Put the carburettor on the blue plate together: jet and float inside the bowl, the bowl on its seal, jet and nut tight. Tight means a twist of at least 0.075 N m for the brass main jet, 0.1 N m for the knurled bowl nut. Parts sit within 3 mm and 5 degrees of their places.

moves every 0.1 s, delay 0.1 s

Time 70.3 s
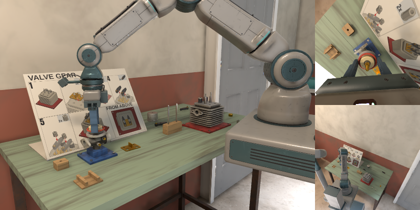C512 R448562437500600500482500598057e523457447

hold
R500501500
hold
hold
R500500500500501500515
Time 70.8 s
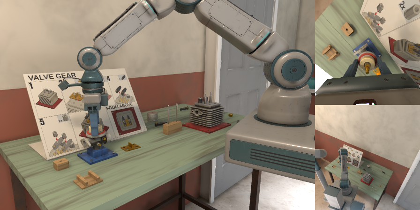C512 R448564437500600500482500598057e522458447

R500500500500501500513
hold
hold
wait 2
R500489500500499500512
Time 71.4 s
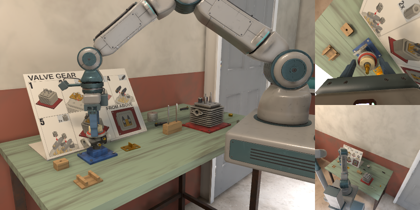C512 R448564437500600500483500599070e522458447

R500476500500500500500
R502460502500502500500
R505453507500505500500
R516462524500508500500
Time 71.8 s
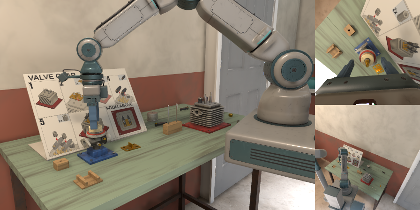C512 R449555437500600500484500599082e525454447

R529480542500511500500
R537496553500512499500
R538503554500512499500
R537508552500512500500
